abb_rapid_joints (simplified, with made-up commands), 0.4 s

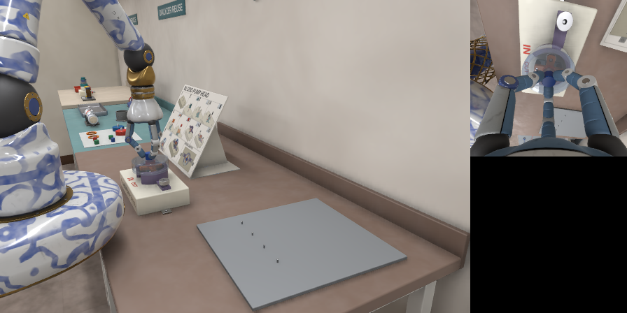R joints -61 22 -23 124 14 37 48, 341 240 125, 0 0 -100, 94 -35 0, 17, tips 0 -16 146, 15 8 146, -15 8 146. Torso joints 574. Base. Camera 135 -679 411, 43 85 -31, 89 -46 -2
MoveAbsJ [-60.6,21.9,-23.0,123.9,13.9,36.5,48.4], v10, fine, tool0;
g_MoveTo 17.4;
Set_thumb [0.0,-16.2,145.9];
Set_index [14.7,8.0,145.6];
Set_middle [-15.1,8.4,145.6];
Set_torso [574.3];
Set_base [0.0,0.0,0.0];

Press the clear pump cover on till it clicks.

MoveAbsJ [-59.4,24.2,-21.9,124.0,15.4,34.3,47.1], v30, fine, tool0;
g_MoveTo 2.1;
Set_thumb [0.0,-3.6,139.9];
Set_index [-0.6,-0.5,137.0];
Set_middle [-0.1,-1.1,137.1];
Set_torso [573.3];
